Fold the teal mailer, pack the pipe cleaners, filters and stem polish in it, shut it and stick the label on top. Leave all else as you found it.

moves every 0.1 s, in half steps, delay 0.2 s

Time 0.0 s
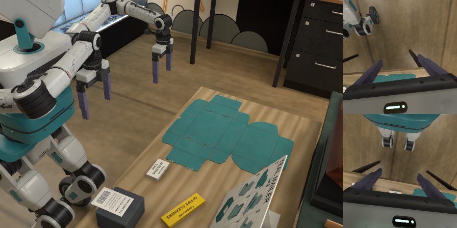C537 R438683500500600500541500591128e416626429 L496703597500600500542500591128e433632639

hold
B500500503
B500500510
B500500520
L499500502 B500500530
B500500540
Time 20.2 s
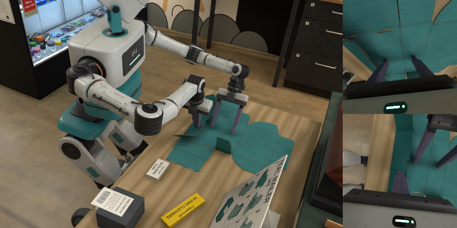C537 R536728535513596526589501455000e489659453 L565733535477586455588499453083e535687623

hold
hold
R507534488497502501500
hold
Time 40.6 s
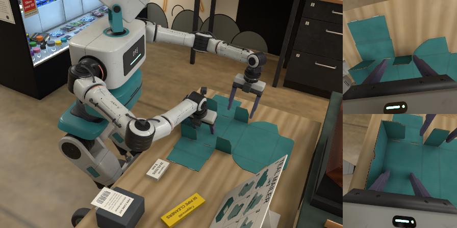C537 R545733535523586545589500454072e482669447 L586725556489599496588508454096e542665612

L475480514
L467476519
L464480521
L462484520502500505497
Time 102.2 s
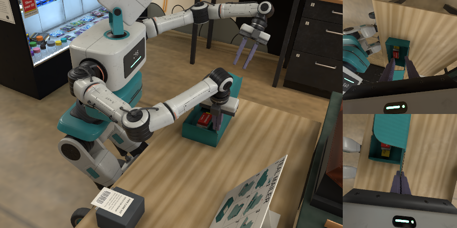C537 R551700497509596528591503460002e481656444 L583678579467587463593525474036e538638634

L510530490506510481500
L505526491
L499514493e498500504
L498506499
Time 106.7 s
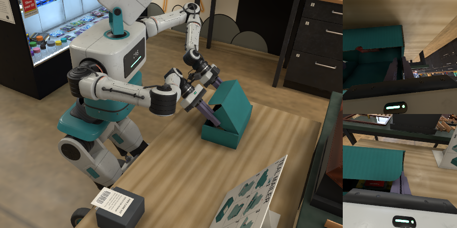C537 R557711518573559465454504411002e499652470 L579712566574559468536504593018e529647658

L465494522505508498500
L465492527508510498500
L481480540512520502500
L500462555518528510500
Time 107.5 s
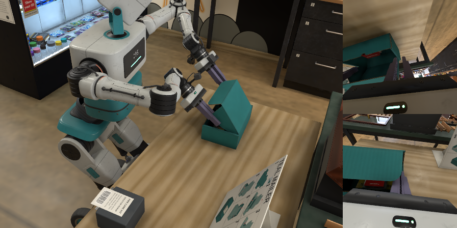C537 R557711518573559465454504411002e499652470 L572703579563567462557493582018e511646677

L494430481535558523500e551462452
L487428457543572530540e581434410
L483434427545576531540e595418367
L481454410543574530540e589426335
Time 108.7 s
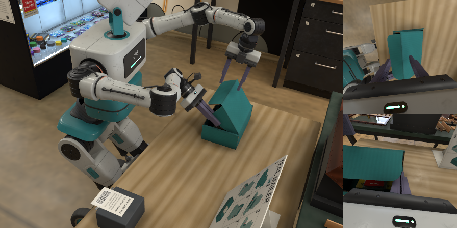C537 R557711518572559465454504411002e499652470 L567684545479598507590522462077e537629601

L500516500
hold
L502500501
hold
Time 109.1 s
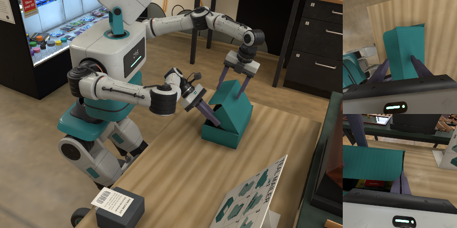C537 R557711518572559465454504411002e499652470 L566691544479597510588523460079e538631599

hold
L502508501501500503494
R500500500501500498516 L504514500502500505488
Re500492500 L503512499
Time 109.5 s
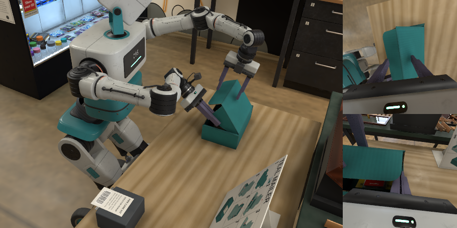C537 R557711518572559465454504411002e499652470 L566691544479597510589523460079e538631599

R497500501500500500500e501482510 L500506500
R485496508497498501500e503472515
R468494512496494500500e502464513
R460494515495492502500e502460517
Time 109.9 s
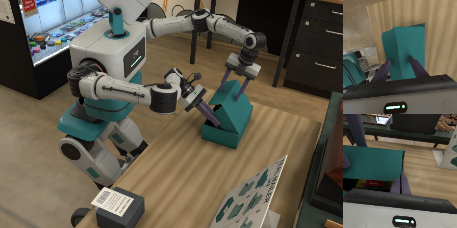C537 R557712518572559464454504412002e499650471 L567693544477597510588525460067e538633597

R459496505494492503500e498472504
R459496475496494503500e486482475
R464498444503498506482e470486438
R498506453528498524500e445488400
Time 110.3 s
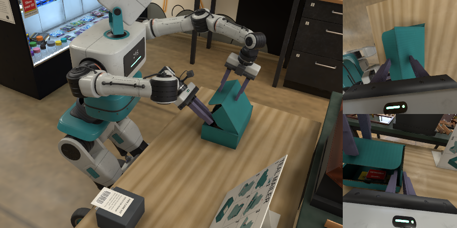C537 R549710520574559466459500409018e499643473 L567693544477597510588525460067e538633598

R533512481550496543500 L500504500499500497492
R544514503552494542500 L499510502495500484500
R536520517545494534500 L499516502488500471490
R523524517532496522500 L495522504482500463500
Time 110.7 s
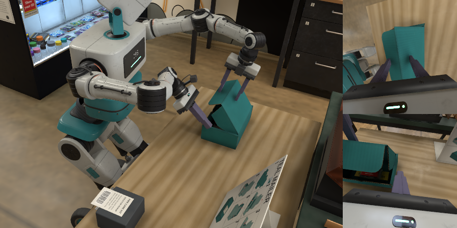C537 R548711512563575480460510409000e489641455 L567693544478597510588524460067e538632598

R512526507 L494526503480500457500e493476596
R504520502504500502500 L493528505480500457500e489480583
L489528503481502460500e488486569
R498516499 L488530505482502465490e489492551
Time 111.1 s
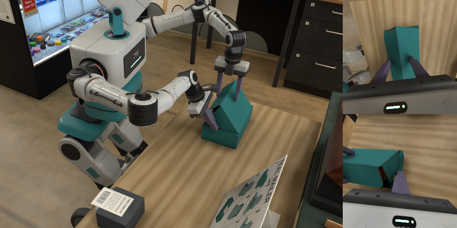C537 R553716514549587501460524412000e485646448 L566697545506600498591493459067e538627617

L489526503486502472490
L492520502492502482500
L496510500497500494500
hold
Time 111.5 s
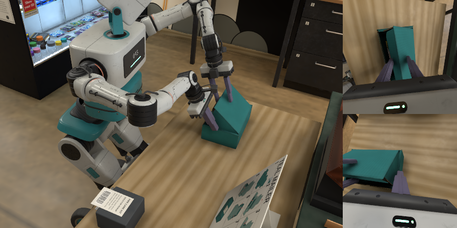C537 R553716515550587502460525412000e484646448 L564702546534593484584462462048e535625629

hold
L495510502498500495500
L488518505495498488500
L488520505494498485500
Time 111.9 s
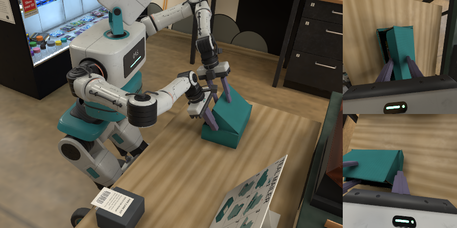C537 R553716515550587502460525412000e484646448 L564703546538591483583459463048e535625630

L491518504495500488500
L492516502495500493500
L495516502497500496504
L495514502499500497500
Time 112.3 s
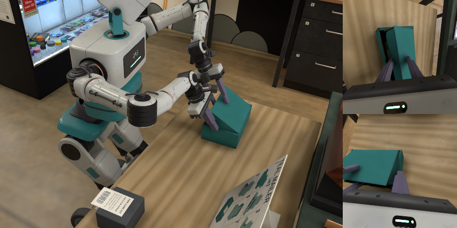C537 R553716515550587502460525412000e484646448 L562707546547586480579449465048e535626632

L494512503503500504530
L483510511513500527500
L475504514521500545500
L481500506513502534500
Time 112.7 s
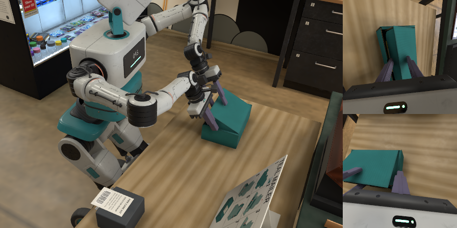C537 R553716515550587502460525412000e484646448 L560709547549585479578447466052e536627632

L488506501506502515500
L492514502502500508500
L492520502505500512500
L491526504507500513500e505506487
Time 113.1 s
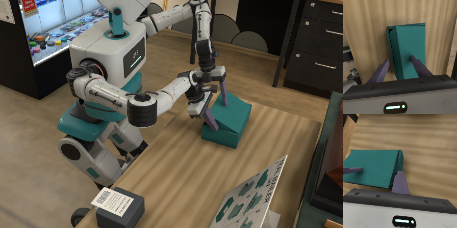C537 R553716515550587502460525412000e484646448 L557710549529595487587469462079e536627630

L494528503507500513500
L496524503505500512500
L497522501504500509500
L499520502
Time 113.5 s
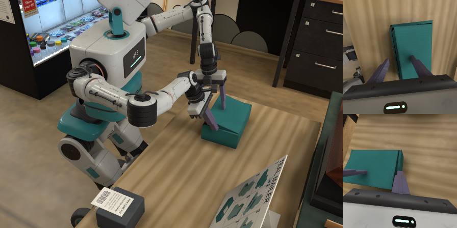C537 R553716515550587502460525412000e484646448 L555714549520598491589478461078e537629628

L500518500
L502516501
L502514501
hold
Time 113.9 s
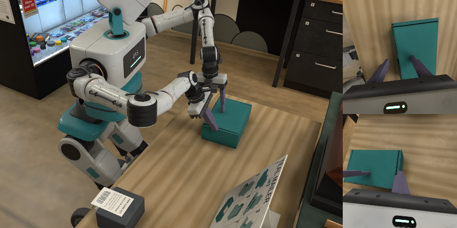C537 R553716515550587502460525412000e484646448 L554718550517598493590482461078e538631626

hold
hold
R498480499 L502470501
R496452495496498503500 L504442502501504503500
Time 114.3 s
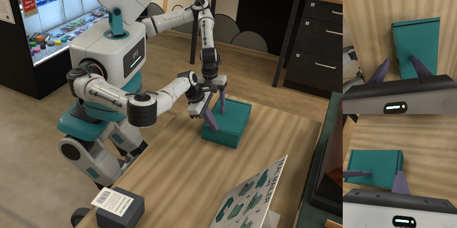C537 R553716515550587502460525412000e484646448 L554719550517598493590482460078e538632626

R479452480493490501500 L516448504503518499500
R457478458489482503500e456478463 L531474510505534498500e496492507
R438490434485472506500e434482446 L548486512508552498500e500502509
R422488421481464506500e414488436 L559484516511564497460e502512508
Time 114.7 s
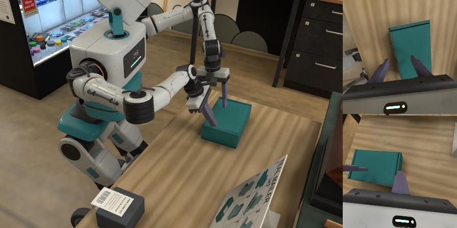C537 R550708512548587502464521409000e482643446 L557710550516598493586483452078e537629628

R415488418480462507500e402494438 L562482520511568497460e503512506
R414488415479462509540e396500444 L562482520511568497460e502508501
R414488415477462508540e390506452 L561482517509570496500e503508499
R416488416478462506540e383514460 L561484517510570494460
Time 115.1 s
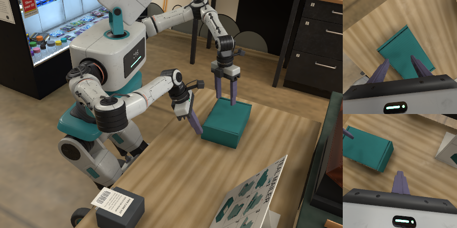C537 R533706495544590502489507401000e464640433 L569706554514599493554487417078e537630630

R416488416479462509540e382518470 L561484517510570494469
R414488415479462509535 L560482519512568495500
R414488415479462509500 L558484518511564497500
R414488415477462508500 L553486515509560496500
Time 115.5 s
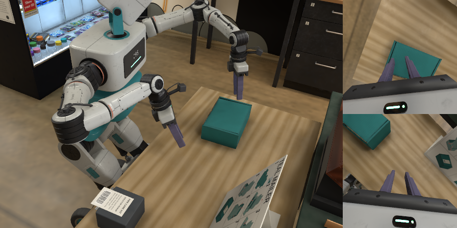C537 R514703476540592500518492402047e438643424 L583702558513599493504493400038e538633629

R414488415477462508500 L541488513506546497500
R415488413477462508500 L527492508505532496500
R415488413479464509500 L514496503504518497500
R413488412479464509500
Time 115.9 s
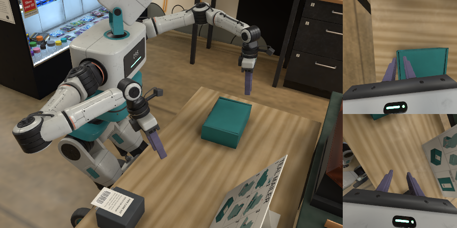C537 R495700458536593496546479414050e410652424 L593699561512599494465499406024e540635625

R413488412477462508500e422554544 L502500501
R412488414477462508500e431554547
R414492415477462508500e439546549
R414500419479462509500e435528553
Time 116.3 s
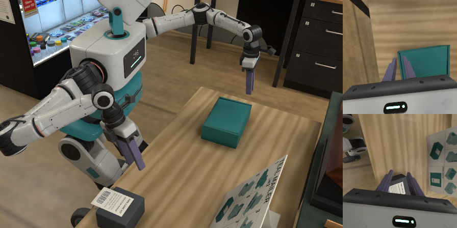C537 R477697440533594491569469435050e389664433 L594699562513599495460500408024e540635624

R420526438483470507500e437522562
R428550461487482507500
R450552482493492505500
R472544496
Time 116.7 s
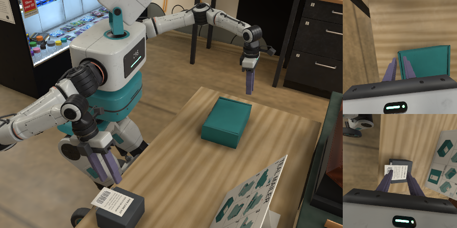C537 R459700425532594487584465459050e374672445 L594699562513599495460500408024e540635625

R486530501
R495518502
R497508501500500500500
R500502500
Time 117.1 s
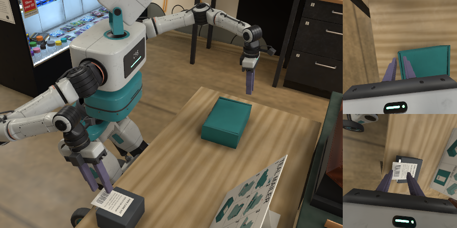C537 R453708424531594486586466461050e367676455 L594699562513599495460500408024e540635625

hold
hold
R498516499e498510508
R497534496e494514515
R499536497
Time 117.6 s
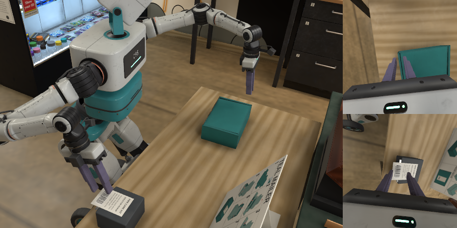C537 R453709424531594486586466461050e367676455 L594699562513599495460500408024e540635625

R501530498
R504516497 L500500500
R507504495
R509500496
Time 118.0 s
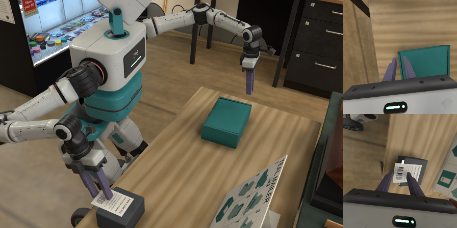C537 R453716424531594486586466461050e366677458 L594699562513599495460500408024e540635625

R508500498
R506496497
R506490497
R506488497
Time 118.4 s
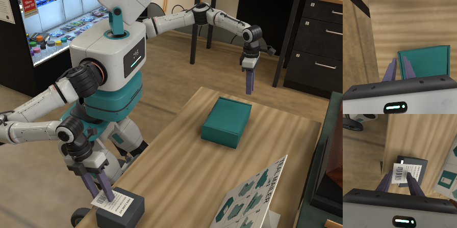C537 R454717423531594486586466461050e366677457 L594699562513599495460500408024e540635625

R504488497
R503488499
R503490499
hold
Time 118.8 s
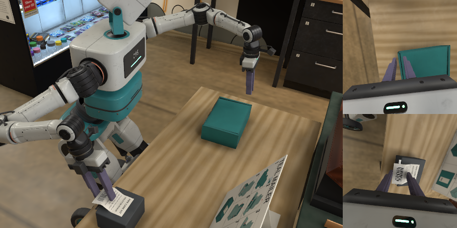C537 R455715422531594486586466461050e367676455 L594699562513599495460500408024e540635625

R500498500500500500478
R496500503e500510504
R494502503500500500464
R491504504
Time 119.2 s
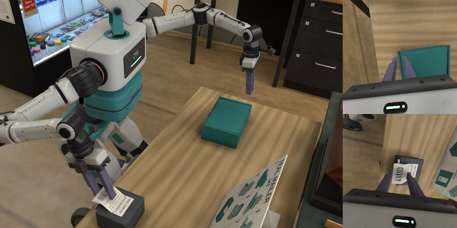C537 R456713422531594486586466461050e368675454 L594699562513599495460500408024e540635625

R492508502498500499490
R493508501500500500486
R495500504
R502488501
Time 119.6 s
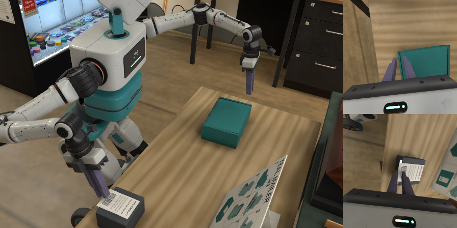C537 R454714423531594486586466461014e367677457 L594699561513599495460500408024e540635625

R509474496
R519456490
R527444487e534482450
R533436486e541480445
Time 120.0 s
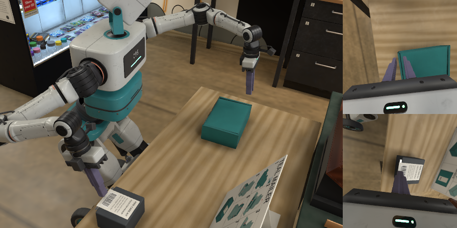C537 R454711423531594486586466461000e367676455 L594699562513599495460500408024e540635625

R533432486
R525434488e531460460
R518442492e526462469
R511466497
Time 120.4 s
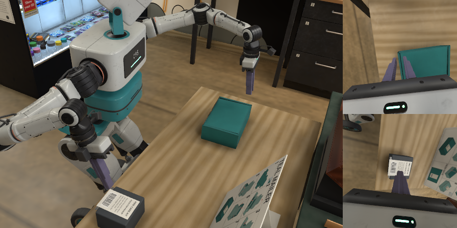C537 R461698420531594486586466461000e376671444 L594699562513599495460500408024e540635625

R505488498
hold
hold
hold
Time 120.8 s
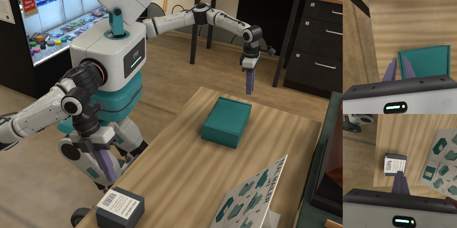C537 R463689419531594486586466461000e380666439 L594699562513599495460500408024e540635625

R503502499 L504500497 B498500500
R509500496 L509500496 B495500500
R515500494 L514500496 B492500500
R517500493 L519500494e501498482 B490500500
R522500494 L522500494 B488500500
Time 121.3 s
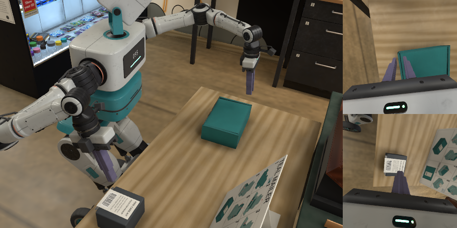C537 R463689419531594486586466461000e379666439 L594699561513599495460500408024e539635624

R524500493 L524500493 B487500500
R525500491 L525500491 B486500500
R525500491 L525500491 B486500500
R522500494 L523500492 B488500500
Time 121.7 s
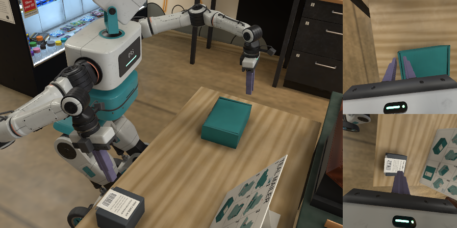C537 R463689419531594486586466461000e378663438 L594699562513599495460500408024e535636620

R519500494 L519500494 B490500500
R516500495 L515502494 B492500500
R509500496 L509500496 B494500500
R504500497 L505500498
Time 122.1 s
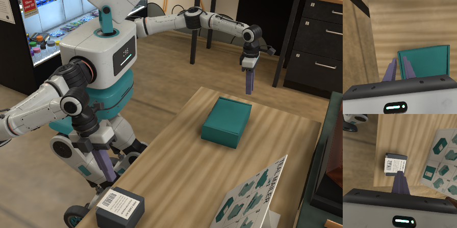C537 R463690419531594486586466461000e376661437 L594699562513599495460500408024e530637616

hold
hold
hold
hold
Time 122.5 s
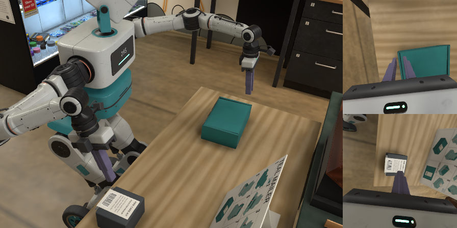C537 R463690419531594486586466461000e375661437 L594699562513599495460500408024e529638614

R488516505496500491538
R476536510490500481500
R465552515487502470500
R463558518486502467500e401570617
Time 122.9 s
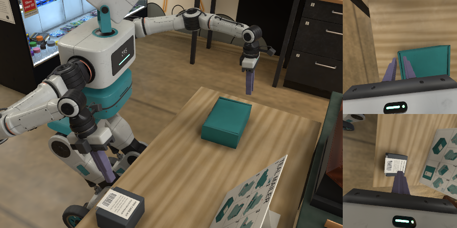C537 R461692420536592484584461462000e373662439 L594699562513599495460500408024e529638614

R470550518488500471500
R479538514490500476500
R482534508493500480500e457530593
R487538507493500483500e454478580
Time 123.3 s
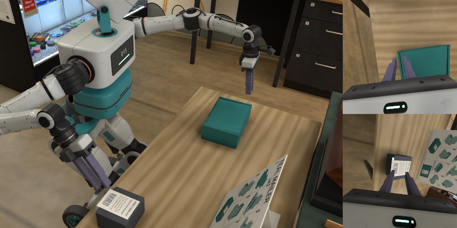C537 R454703423555580475572440466038e353675462 L594699562513599495460500408024e529638614

R504554497493502487500e466446543
R521562491495500493500e488448496
R522548489e502468476
R515528492e503480477
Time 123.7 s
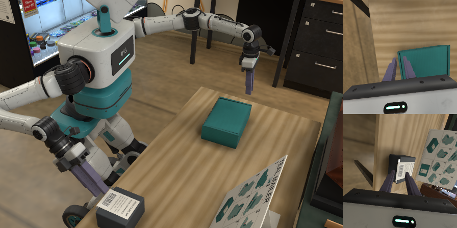C537 R453712424563572470565431469038e344673478 L594699562513599495460500408024e529638614

R509514496e502484483
R504510497e501484489
R501506498e499482493
R500504500e501484494
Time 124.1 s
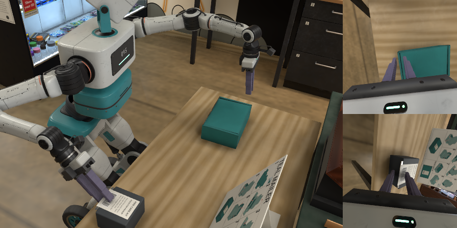C537 R457719422564571470564429470038e345668473 L594699562513599495460500408024e529638614

Re499492497
hold
hold
hold
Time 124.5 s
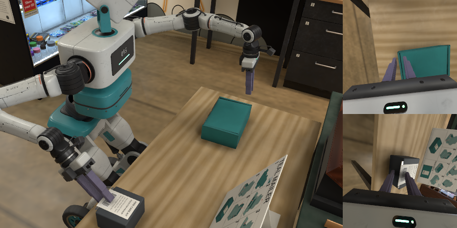C537 R457720422564571470564429470038e345665472 L594699562513599495460500408024e529638614

R495504502e497486501
R491502504e493476505
R485502508e492476511
R482502508e493472512
R482502508e492472514
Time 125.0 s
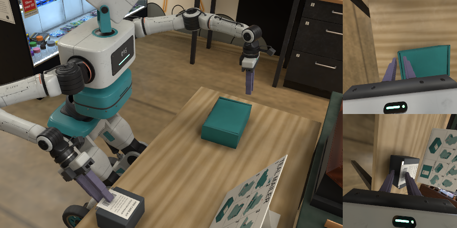C537 R456720422564570470564429471038e344662473 L594699562513599495460500408024e529638614

R483502507500500500500e491472516
R485502508e493476512
R487502507e498476508
R492502502e499480502
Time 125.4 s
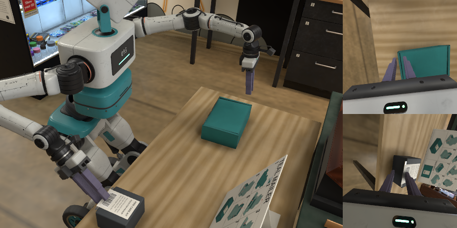C537 R453720424564570470564429470038e343657476 L594699562513599495460500408024e529638614

hold
hold
hold
R500498500
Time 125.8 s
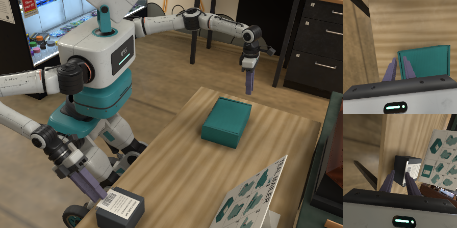C537 R451720425564570470564429470038e342653477 L594699562513599495460500408024e529638614

R501492498e503482495
R512480495e510466481
R521472491
R521476491
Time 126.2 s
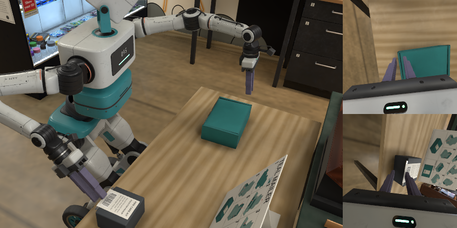C537 R451719424564571470564429470038e342651477 L594699562513599495460500408024e529638614

R518484492
R515490494
R509496496
R506498497
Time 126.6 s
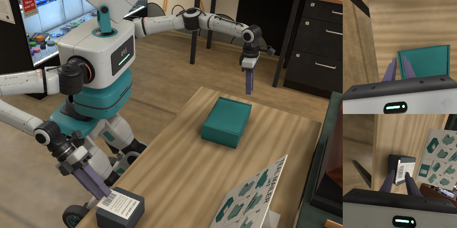C537 R455714423564571470564429470038e345648472 L594699562513599495460500408024e529638614

R504498497
R501496498
R500496500
R500496500
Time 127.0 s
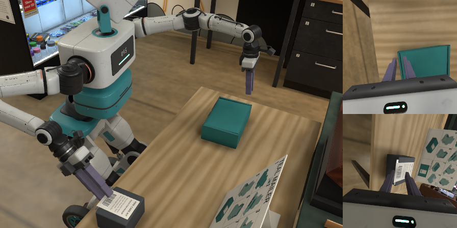C537 R456713422564571470564429470038e345649470 L594699562513599495460500408024e529638614

R503496499
R503494499
R503494499
hold
